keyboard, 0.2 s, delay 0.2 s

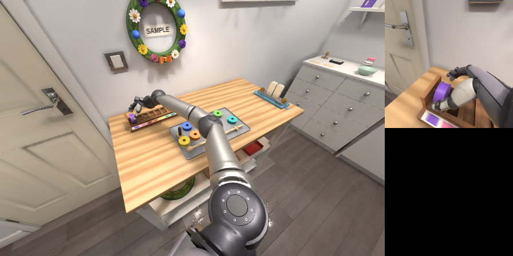R -321 441 538, -61 71 -36, -53 -2 85, 67, tips 12 0 105, 20 79 106, 5 79 105, -8 34 55. Base. Head -50 45. Camera 517, 0 71 70, 100 0 0

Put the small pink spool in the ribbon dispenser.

> d32 r3 w1 i6 q3 l4
